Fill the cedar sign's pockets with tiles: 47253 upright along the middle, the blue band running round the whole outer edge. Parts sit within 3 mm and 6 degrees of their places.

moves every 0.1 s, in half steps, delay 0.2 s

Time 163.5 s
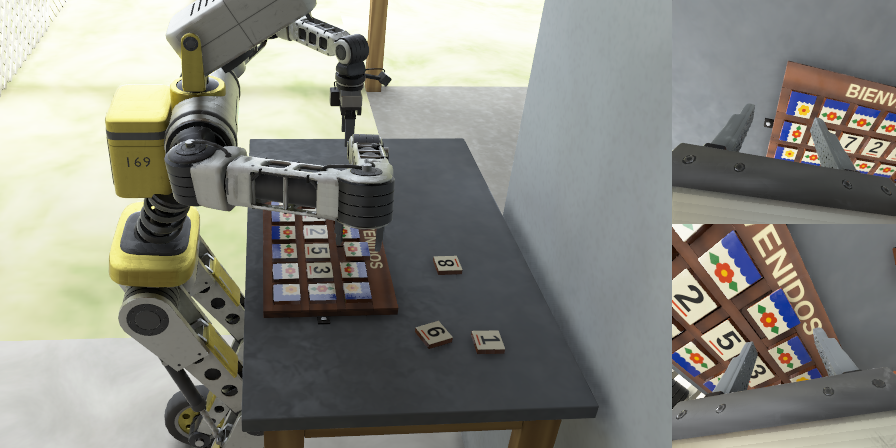C533 R520716561500600500599500489070e518645491 L514697651500600499508499400070e460645698

R502500518500476500500e506498519 L496490544
R501502508502488500500 L500496520
L499498506
hold
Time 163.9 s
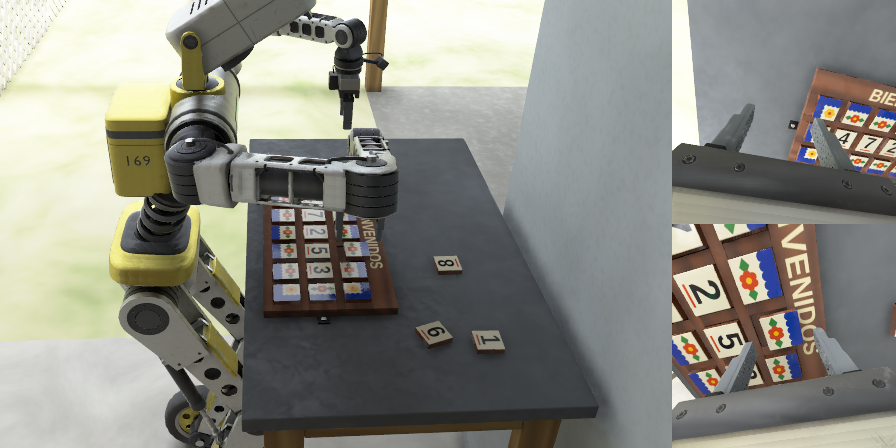C533 R520716565500600500600500509070e519645495 L514695661500600500508500400070e453646700

hold
R498514500
R496528502498502498500
R496532502
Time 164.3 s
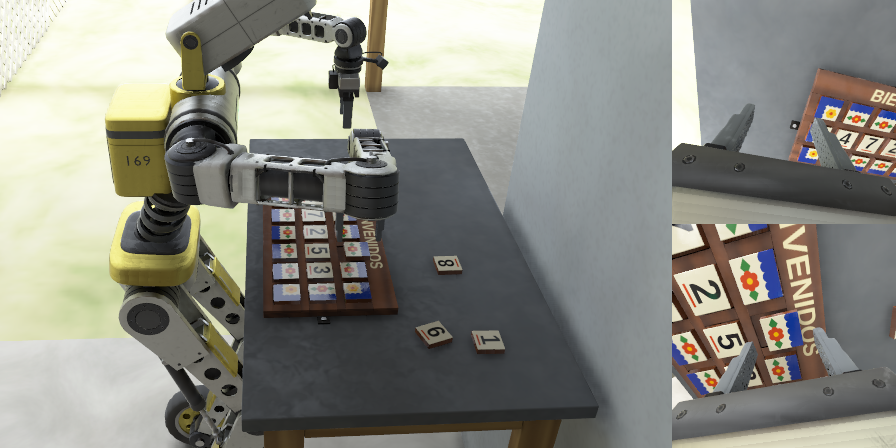C533 R520718565500600500600500509070e519646495 L513695661500600500508500400070e453646700

R500528500
R500520498
R500510500
R500504502
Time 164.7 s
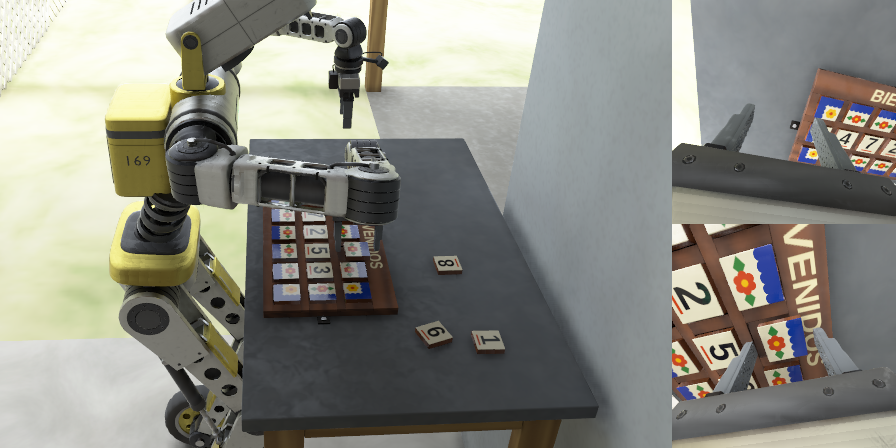C533 R520724565501600499600500508070e520649496 L513695661500600500508500400070e453646700

hold
hold
R500500500500500500471
hold
hold
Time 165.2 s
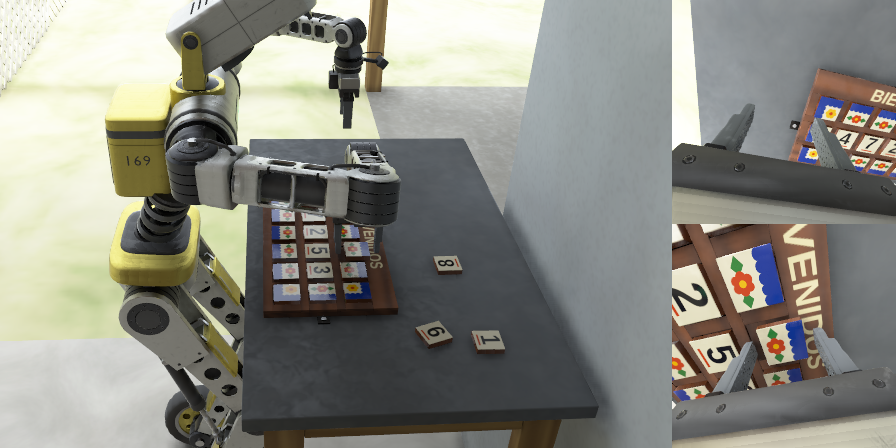C533 R520724565500600499600500508070e520649496 L513695661500600500508500400070e453646700

hold
R498498500
R498484500
R500470500
R494476499
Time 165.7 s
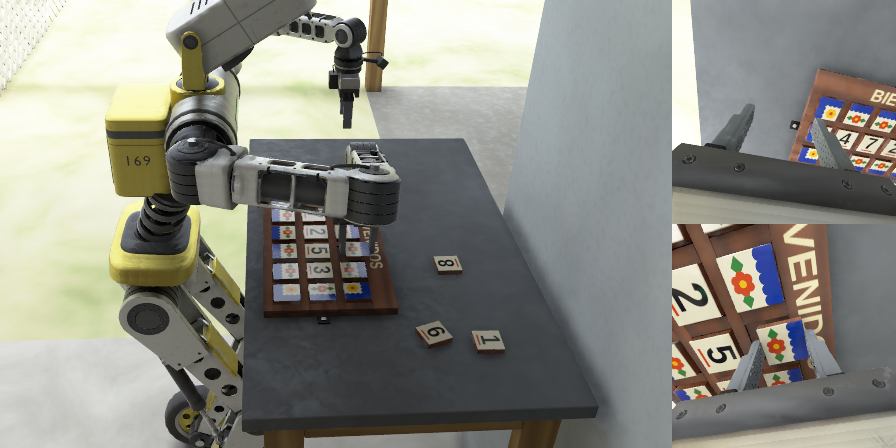C533 R520724565500600499600500508050e520648496 L513695661500600500508500400070e453646700

R486490501
R484500503
R486506503
R492506501
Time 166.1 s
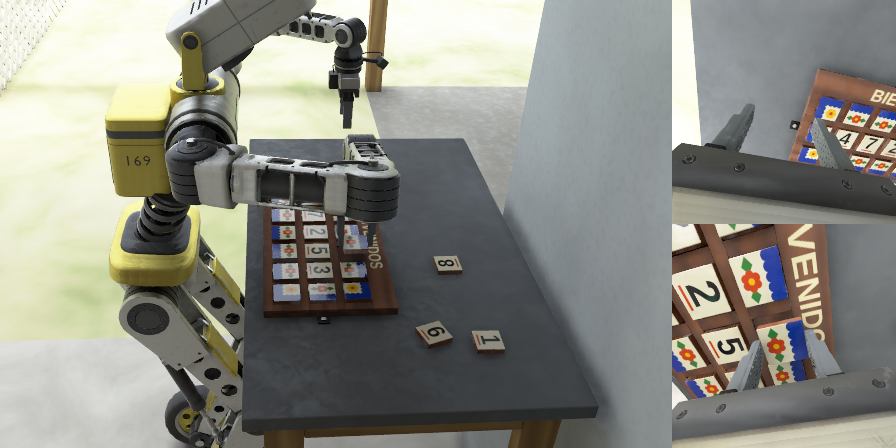C533 R518720566501600499600499508050e520647496 L513695661500600500508500400070e453646700

hold
hold
R500510500
R500520500
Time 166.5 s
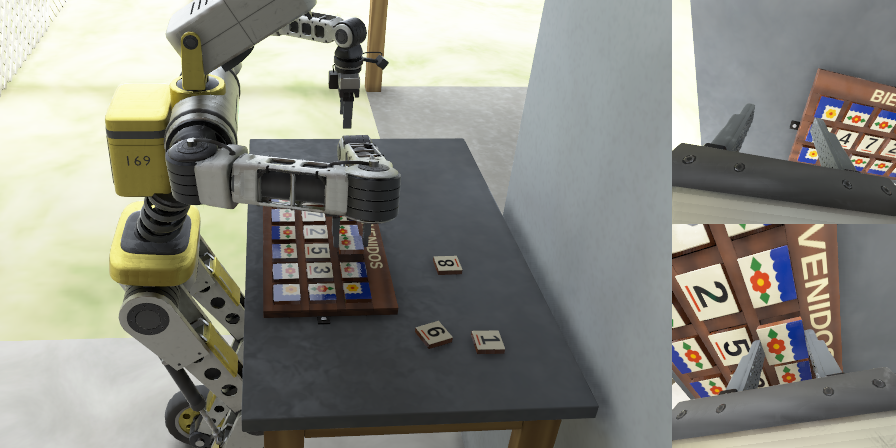C533 R516721566500600499600500508050e520647496 L513695661500600500508500400070e453646700

R500522500
R500518500
R500510500e500502500
R500506500500500500510e502496502
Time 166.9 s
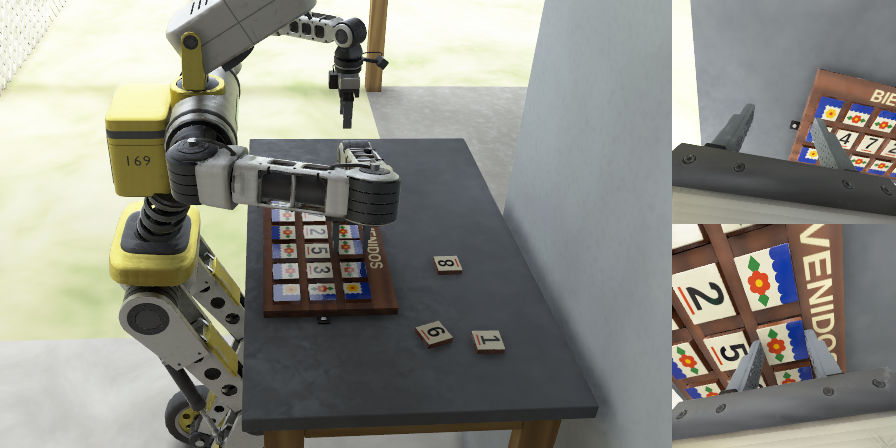C533 R516725566500600499600500508050e520650497 L513695661500600500508500400070e453646700

R500504500500500500508 Le500496500
hold
L500502500
hold
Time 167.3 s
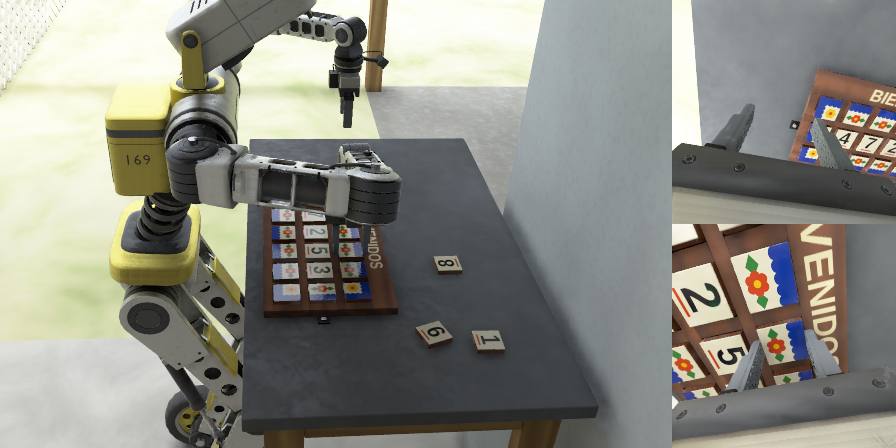C533 R516725566500600499600500508050e520650497 L513695661500600500508500400070e453646700

hold
R500496500
R500480500
R500464496
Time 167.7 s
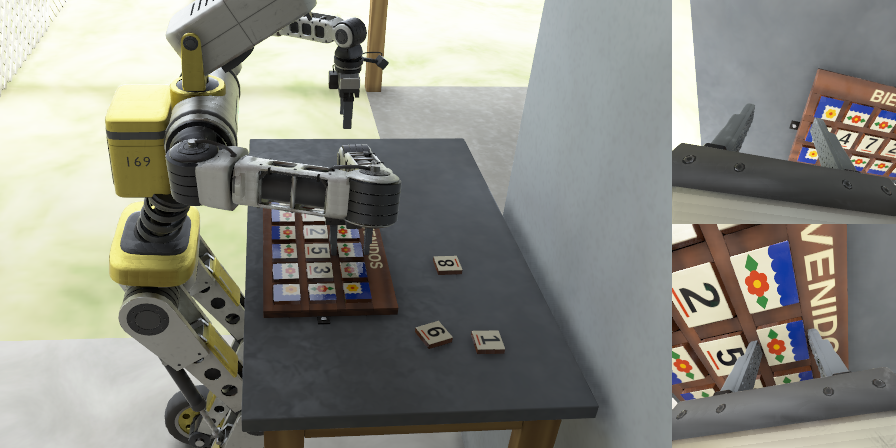C533 R516726566500600500600500508058e520650497 L514695661500600500508500400070e453646700

R504458480
R508456459500498500512
R512456435e470470431
R513456415e457474416
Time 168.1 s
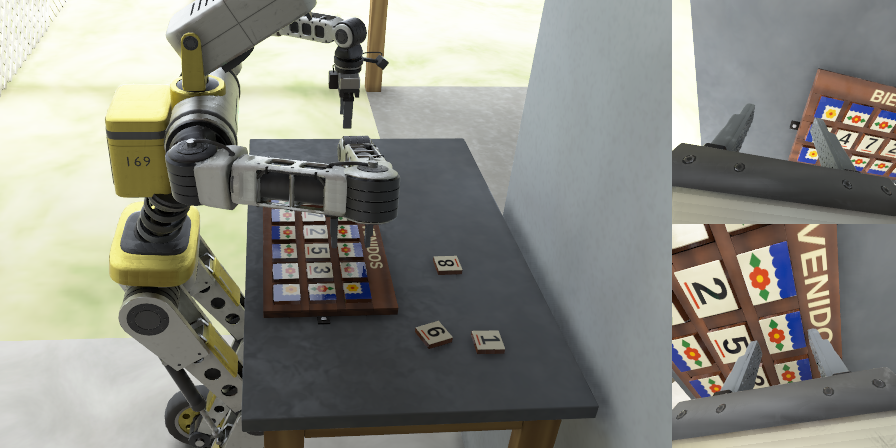C533 R517718563501600500600499508058e518645491 L514695661500600500508500400070e453646700

R517458397500500502500e440482400
R520460385e427490397
R518464381e416500400
R518466381e411504412
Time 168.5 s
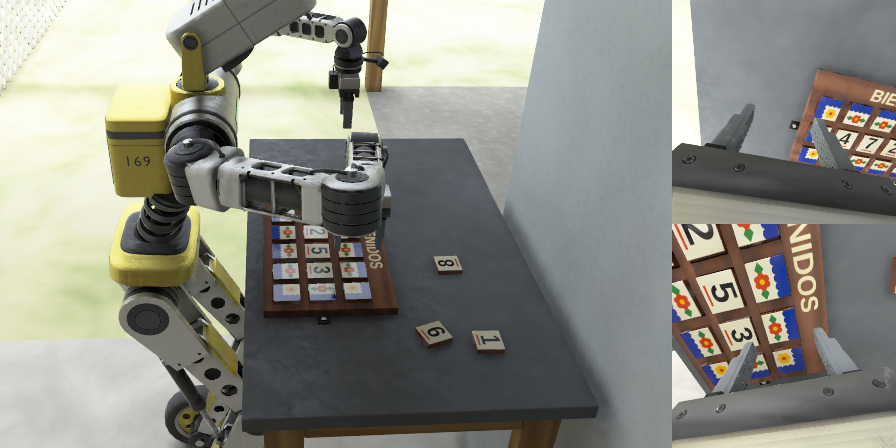C533 R521708542500600500600500509070e505641469 L514695661500600500508500400070e453646700

R521466379e410508426
R520466381e415512440
R517470395e428514456
R516474411e446514471
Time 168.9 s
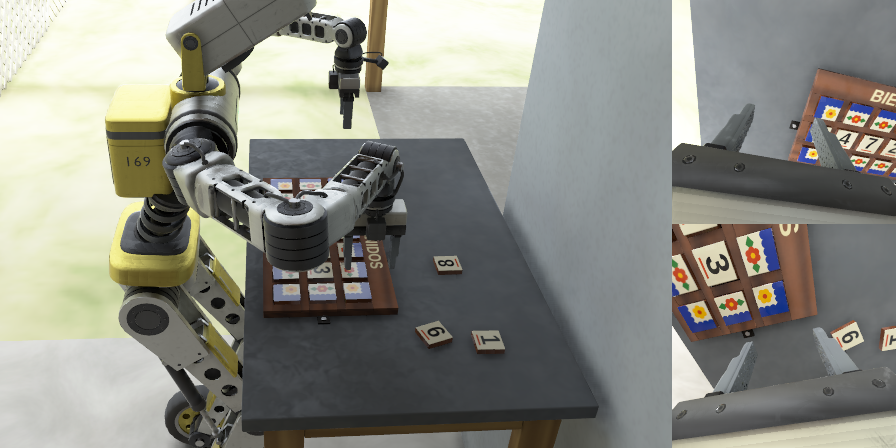C533 R525700516500600501600500509070e485643452 L513695661500600500508500400070e453646700

R514480435e465510483
R508488455e477504490
R504494476
hold
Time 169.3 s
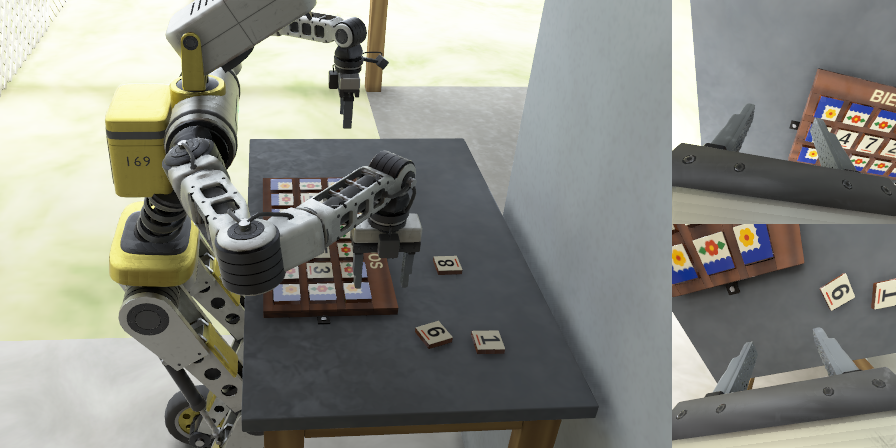C533 R527695498500600501600500509070e475645448 L514695661500600500508500400070e453646700

hold
hold
hold
hold
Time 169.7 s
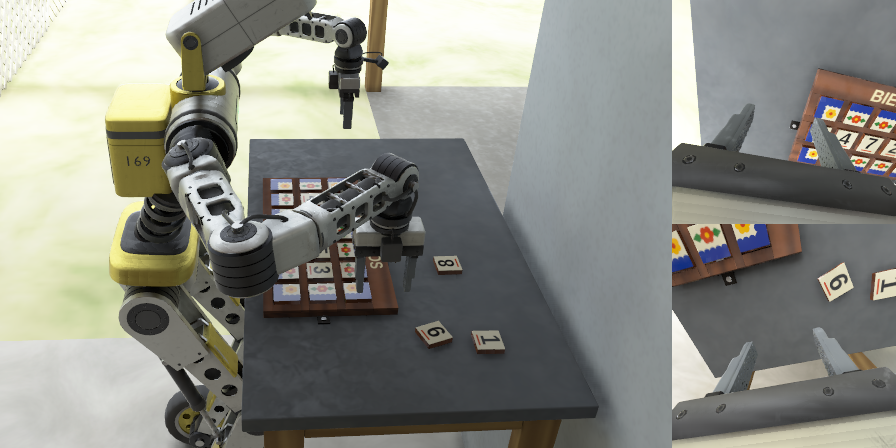C533 R528695496500600500600500509070e475645448 L514695661500600500508500400070e453646700

hold
hold
hold
hold
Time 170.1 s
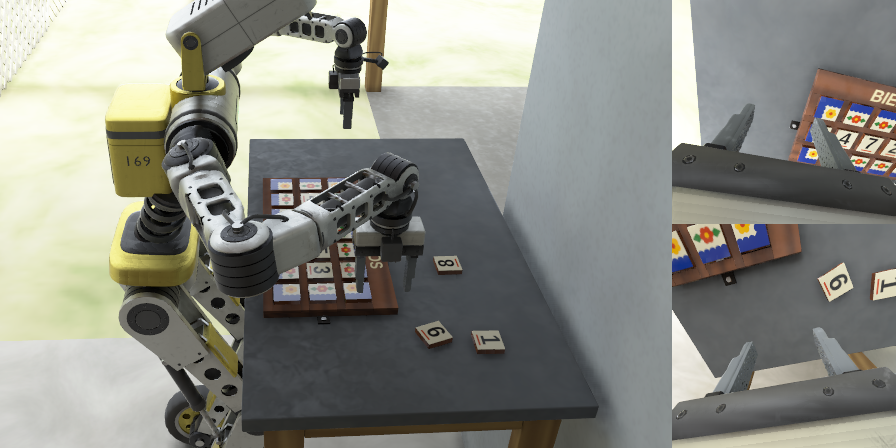C533 R528695497500600500600500509070e475645448 L514695661500600500508500400070e453646700

hold
hold
hold
hold
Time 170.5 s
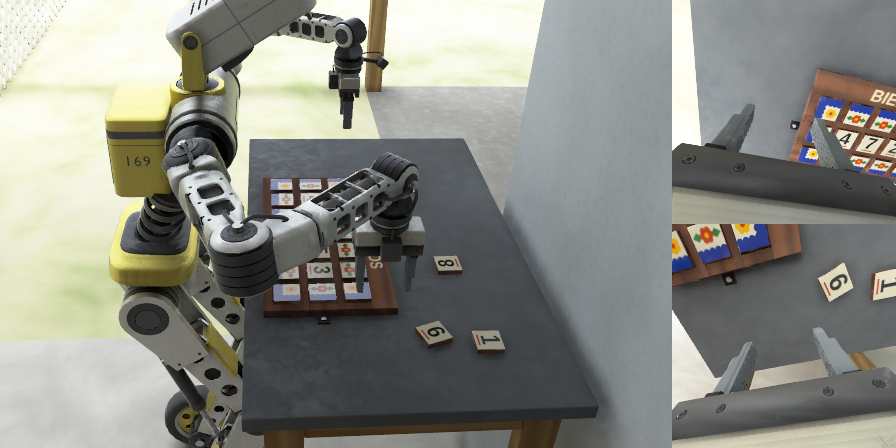C533 R528695497500600500600500509070e475645448 L514695661500600500508500400070e453646700

done
